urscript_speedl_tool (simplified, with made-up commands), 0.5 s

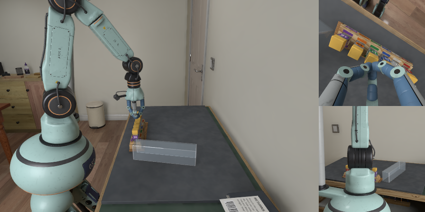R -121 395 901, 1 100 1, -1 -1 100, 0, tips 0 -5 146, 6 3 146, -4 4 147. Base. Camera 529, -1 36 93, 100 2 0

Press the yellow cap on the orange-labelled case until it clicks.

speedl(in_tool([-0.001, -0.056, -0.009, 0.00, 0.00, 0.00]), a=5)
rq_move(247)
set_thumb([0.000, -0.032, 0.023])
set_index([0.036, 0.019, 0.035])
set_middle([-0.034, 0.021, 0.036])
set_base([0.000, 0.000, 0.000])
